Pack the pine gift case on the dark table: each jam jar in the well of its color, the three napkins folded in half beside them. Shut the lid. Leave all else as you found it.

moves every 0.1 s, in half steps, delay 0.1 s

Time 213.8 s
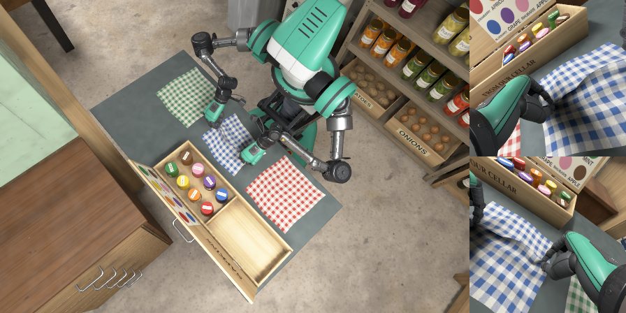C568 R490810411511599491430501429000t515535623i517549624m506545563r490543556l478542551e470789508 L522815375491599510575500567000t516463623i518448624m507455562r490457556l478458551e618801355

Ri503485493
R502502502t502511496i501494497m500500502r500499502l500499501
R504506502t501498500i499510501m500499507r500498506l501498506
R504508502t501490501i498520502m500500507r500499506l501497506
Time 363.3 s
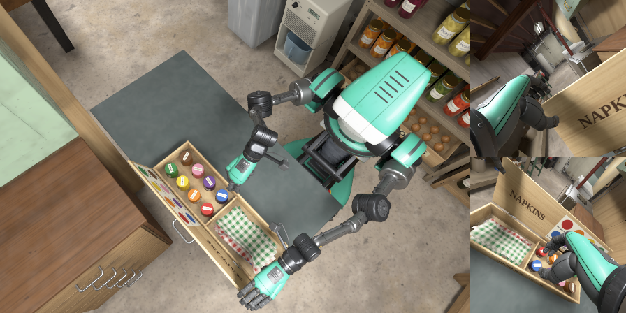C568 R514753328503600500430502429033t515523625i523571626m506571625r490540566l478539559e532759410 L518752243459584466564554555056t515489624i521418625m504417625r488417622l472415609e625755307

R505478514508504499500 L494536494
R503486508 L498528498
R502492506502502500500 L498512500
hold
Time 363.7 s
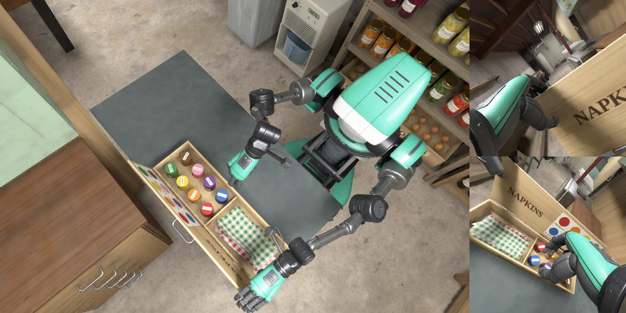C568 R515749330505600504428506431033t515523625i523571626m506571625r490540566l478539559e534754409 L516759241458584465564554555056t515489624i521418625m504417625r488417622l472415609e624758308

hold
hold
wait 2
Lt500496500i500504500m500504500r500504500l500504500
L504498502498498500500t500490500i500509500m500509500r500510500l500510500
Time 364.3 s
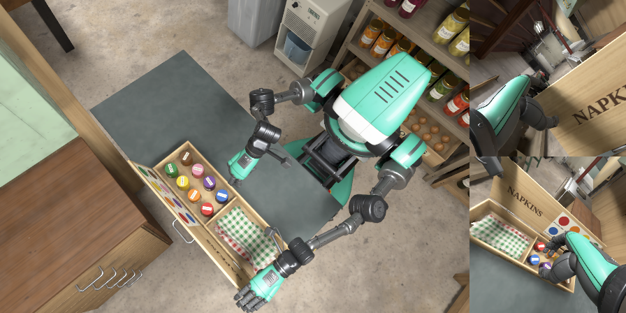C568 R515749331505600505427507431033t515523625i523571626m506571625r490540566l478539559e534754409 L516760241458584465564554555056t515489624i521418625m504417625r488417622l472415609e624758308

L506498504t500488500i500512500m500512500r500512500l500512500
L508498505t500489500i500512500m500512500r500512500l500512500
L508496507t500490500i500506500m500512500r500512500l500512500
L509498509t500491500i500498500m500512500r500511500l500511500
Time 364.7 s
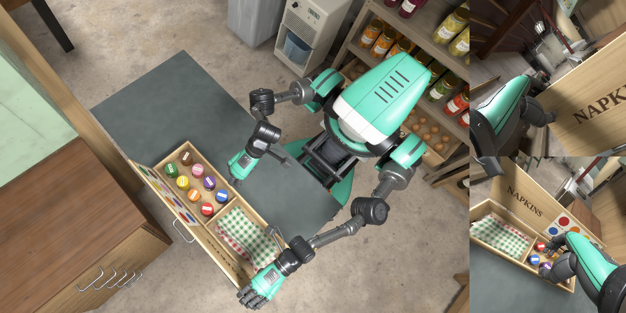C568 R515749331505600505428507431033t515523625i523571626m506571625r490540566l478539559e534754409 L517759242459584464563555555032t515476624i521429626m504430625r487431622l472429609e625759306

L509498509t500491500m500505500r500505500l500505500
L509498509t500497500m500504500l501504500
L507496509t500500499i500503500m500500499r500501500l501501500
L509494509t500497498i500507499m500502499r500502499e517500487
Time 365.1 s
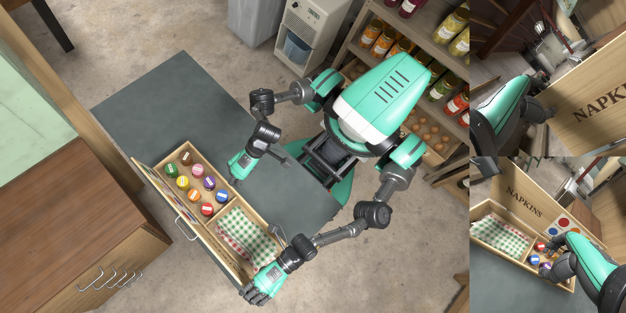C568 R515749331505600505428507431033t515523625i523571626m506571625r490540566l478539559e534754409 L519759243459584464564555555022t515469625i521426626m504439625r487436622l472437609e628761303

L509496509t500494498i500509499m500503499
L509496509t500495499i500505499m500502500l500501500
L509496509t500496499i500503499
L509496509
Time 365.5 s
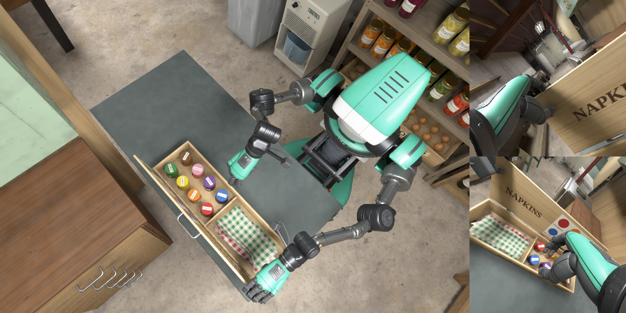C568 R515749331505600505428507431033t515523625i523571626m506571625r490540566l478539559e534754409 L521758245459584464563555555015t515466623i521433625m504441625r487438621l472438609e631762300

L507498509498500502500
L507498509i500501500m500503499
L509498509
L509498511
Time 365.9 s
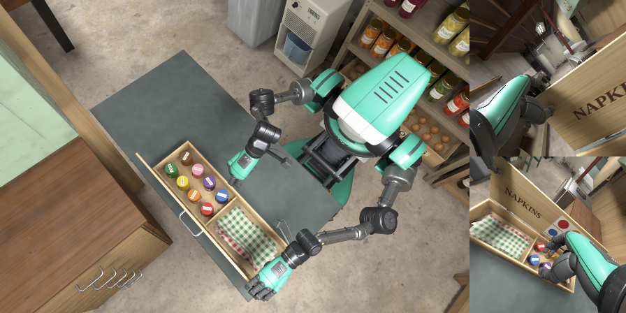C568 R515749330505600505428507431033t515523625i523571626m506571625r490540566l478539559e534754409 L522758247458583463563556554013t515465622i521434624m504441625r487438621l472438609e634763298

L509498511i500501500
L509498509t500501501i500500501m500501500l500501500
L509498509
L509498509m501502499
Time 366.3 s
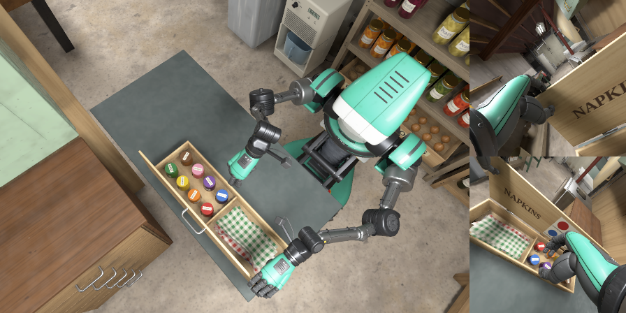C568 R515749331505600505428507431033t515523625i523571626m506571625r490540566l478539559e534754409 L524758248458583463563556554012t515465623i521434625m504441625r487438621l472438609e637764297

L509498509t500499500i500501500m500502500l501501500
L509498509t500498500l501502500
L509498509m500502500
L509500509i500502500
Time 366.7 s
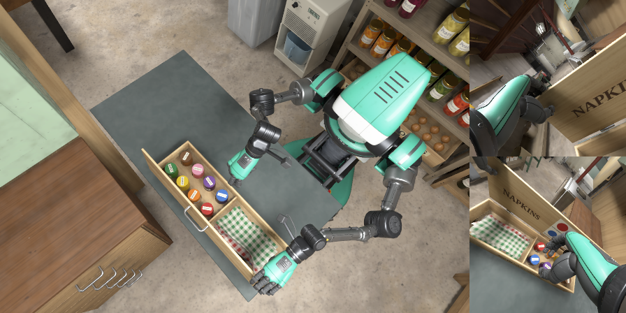C568 R515749331505600505428507431033t515523625i523571626m506571625r490540566l478539559e534754409 L526757250458583463563556554012t515465623i521434625m504442625r487438621l472440609e639765295

L507500509t500497499i500502499m500503499
Lt501495499i500503499
hold
Ll500501500
Li500501500m501504499
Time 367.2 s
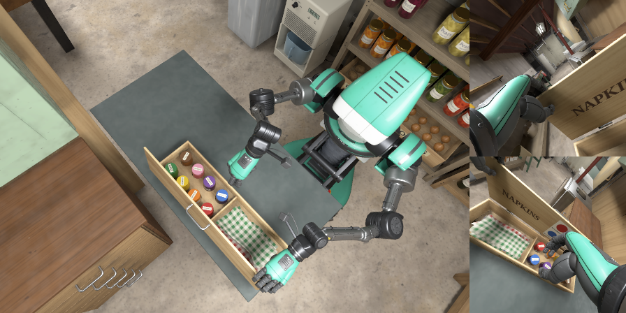C568 R515749331505600505428507431033t515523625i523571626m506571625r490540566l478539559e534754409 L527757251458583463563556554008t515463623i521438624m503442625r487438621l472441609e640766294

L502498502500502500500t500496499l500502500
L504498504i500501500
L509498511t500495499i500501500
L515500517
L523502522500502502500t501496499m500505498
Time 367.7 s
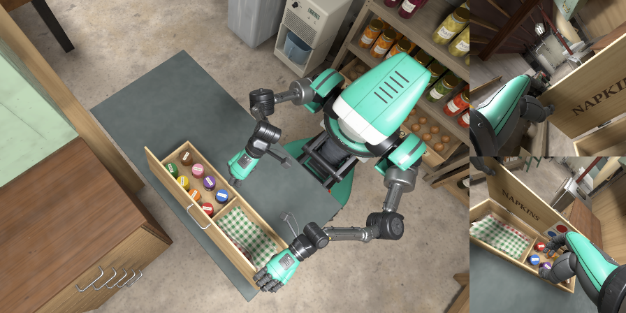C568 R515749330505600505428507431033t515523625i523571626m506571625r490540566l478539559e534754409 L528757252458583464563555554007t515463623i521439624m504442626r487438621l472443609e641766294

L528506528498502504500t500497499l501501500
L532510530496500506500t500499499e541514483
L534512532495500508500t500499500i500499501m500504499
L536516534493500508500m500503499r500499500
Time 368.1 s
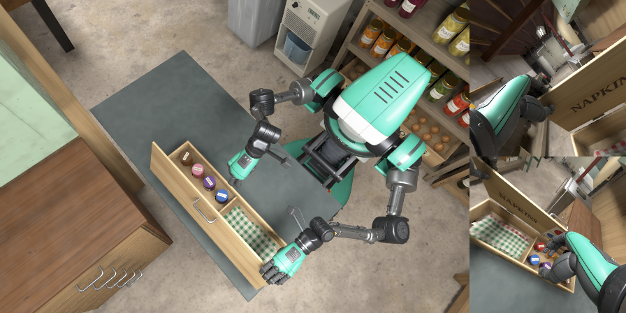C568 R515749330505600505428507431033t515523625i523571626m506571625r490540566l478539559e534754409 L534759257455581462562558552007t515463624i521439624m504443626r487438621l472443609e648769290

L536522534493500508500t501498500m500502500
L534524532493500508500t501499500i500499500
L532528530493500510500m500501500
L532530530491500509500m500501499
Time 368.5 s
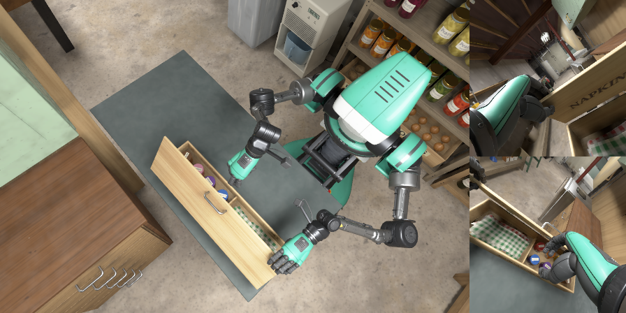C568 R515749331505600505428507431033t515523625i523571626m506571625r490540566l478539559e534754409 L541763265450576458558565549009t515465624i521438625m504445626r487437621l473444609e658775288

L530532528491500507500r500499500
R500498500 L526532526493500508500t500499499
R496500496 L523532522493500508500e532518498
R491504491 L521532519494500506500
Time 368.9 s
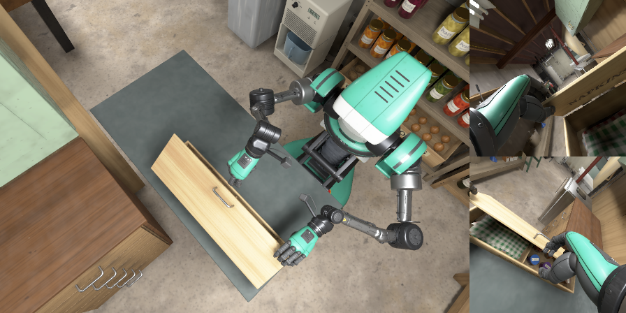C568 R515749331505600505427507431033t515523625i523571626m506571625r490540566l478539559e534754409 L547770270445570454554571545010t515466625i521437625m504445625r487437621l473444609e666781287

R481508485 L517530515496500506500i500499500r500499500
R473512480 L513526513498500506500t500497500
R468516474 L511518511498500504500t500495499i500501500m500501500
R464520472 L507512509498500502500t500494499
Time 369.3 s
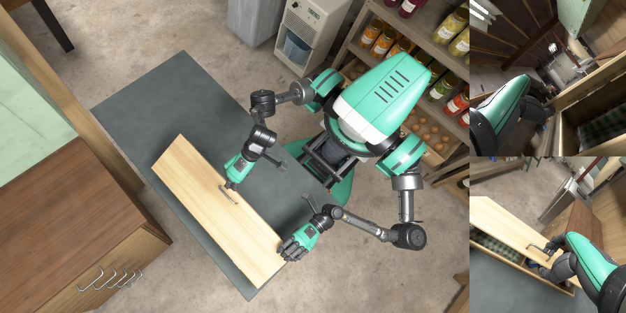C568 R511751327505600505428507431033t515523625i523571626m506571625r490540566l478539559e535754407 L551776274442566452550575543011t515467624i521437625m504445625r487436621l473444609e672785287

R466526472 L504508504t500495499
R472530476 L502504502498500500500t500496499
R479530483 Lt500497499i500499500
R487526489 Lt500498499
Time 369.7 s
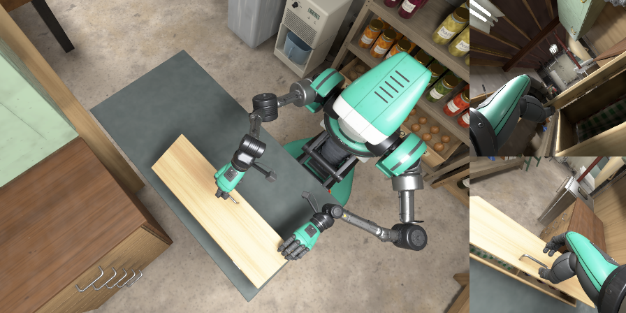C568 R505755322505600505428507431033t515523625i523571626m506571625r490540566l478539559e537754403 L552778275442565451549576542010t515466625i521438625m504445626r487435621l473444609e673786287

R492520493500500500500
R496510498
R500502500 Lr500499500
Lm500499500
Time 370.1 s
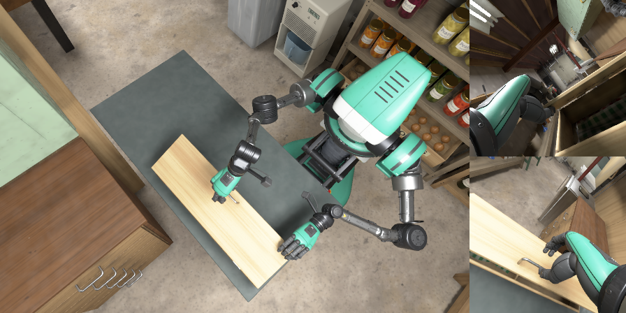C568 R502761320505600505428507431033t515523625i523571626m506571625r490540566l478539559e537756402 L552778275442564450549577541011t515467624i521437625m504446625r487435621l473444609e673786287

hold
hold
R500504502t500505500i500495500m500496500 Lm500501500
R502510502t500504499i500497499m500498499 Lt500498500i500504500m500496500r500505500l500495500
R502518504t500501500i500498500m500499500
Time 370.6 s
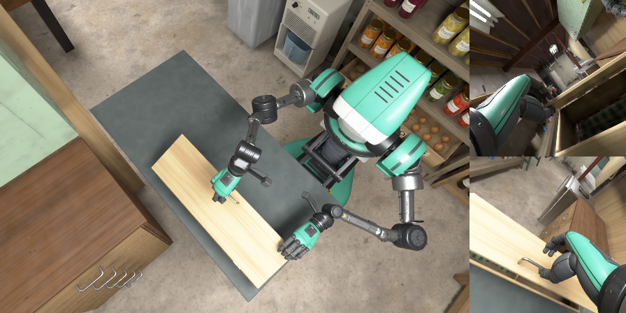C568 R502761320505600505428507431029t515525625i524569626m506569625r490540566l478539559e537756403 L552778275442564451549576541011t515467624i521437625m504445625r487435621l473444609e673786287

R502514504t500502500i500498500m500499500 Li500503500l500495500
R502506502t501508498i500495499m500496499r500500499l501500499 Lt500497499m500498500
Rt500502500i500499500m500498500r500500501l501500500 Lt500496499
Ri500499500
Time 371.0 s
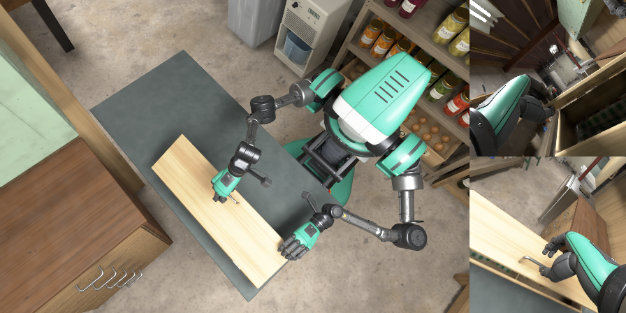C568 R502764320505600505428507431024t515528624i524566625m506567625r490540566l479539559e535759404 L552778275442564451549576541012t515468625i521440625m504441625r487439621l473439609e673786287

Rt499501501i500497501m500497501r500500501l500500501
Ri500495500m500496500 Lt500495499
Rt500504500i500494500m500495500
Rt500505500i500494500m500495500
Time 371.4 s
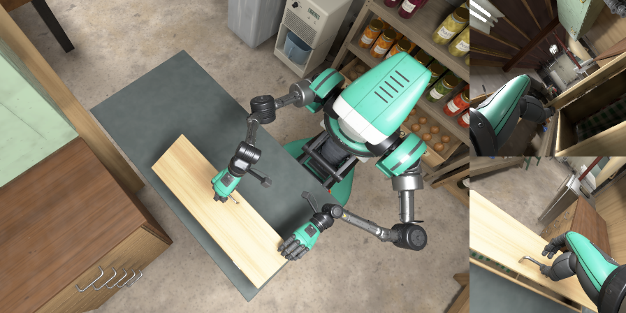C568 R502764320505600505428507431017t515531624i524562626m506563625r490540566l479539560e535759404 L552778275442564451549576541012t515467625i521440625m504441625r487439621l473438609e673786287

Ri500494500m500495500 Lt500495499
Rt500504500i500494500m500495500
Rt500504500i500494500m500495500
Rt500504500i500495500m500495500
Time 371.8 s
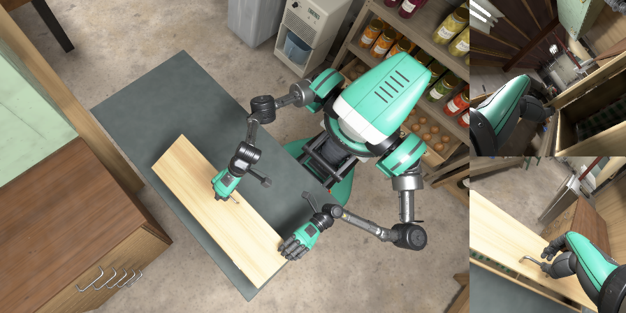C568 R502764320505600505428507431006t515535624i524555626m506558625r490540566l479539560e536759404 L552778275442564451549576541011t515467625i521440625m504441625r487439621l473438609e673787287

Rt500505500m500495500 Lt500495498
Rt500505500m500495500
Rt500505500
Rt500504499i499497499m500498499r500500499
